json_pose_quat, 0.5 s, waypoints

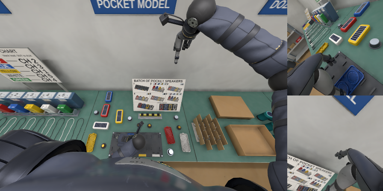R 607 -61 521, 0 0 -100, 100 0 0, 96, tips 15 -12 123, 23 106 124, 6 106 125, -10 40 66, -21 39 60. L 231 160 77, 0 0 -100, -10 -100 0, 82, tips 15 2 125, 24 -95 126, 6 -95 126, -10 -41 63, -21 -39 57. Base. Camera 121 15 801, 57 11 -81, 20 -98 0
{"right": {"position": [0.607, -0.061, 0.521], "rotation": [0.000, -0.707, -0.707, 0.000], "gripper": 0.096, "thumb": [0.015, -0.012, 0.123], "index": [0.023, 0.106, 0.124], "middle": [0.006, 0.106, 0.125], "ring": [-0.010, 0.040, 0.066], "little": [-0.021, 0.039, 0.060]}, "left": {"position": [0.231, 0.160, 0.077], "rotation": [0.002, 0.999, -0.049, -0.001], "gripper": 0.082, "thumb": [0.015, 0.002, 0.125], "index": [0.024, -0.095, 0.126], "middle": [0.006, -0.095, 0.126], "ring": [-0.010, -0.041, 0.063], "little": [-0.021, -0.039, 0.057]}, "base": [0.000, 0.000, 0.000]}

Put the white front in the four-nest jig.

{"right": {"middle": [0.005, 0.106, 0.125], "ring": [-0.010, 0.040, 0.067]}, "left": {"position": [0.229, 0.195, 0.083], "rotation": [0.000, 0.941, -0.339, -0.003], "index": [0.024, -0.096, 0.126], "middle": [0.006, -0.095, 0.125], "ring": [-0.010, -0.040, 0.066], "little": [-0.021, -0.039, 0.059]}}
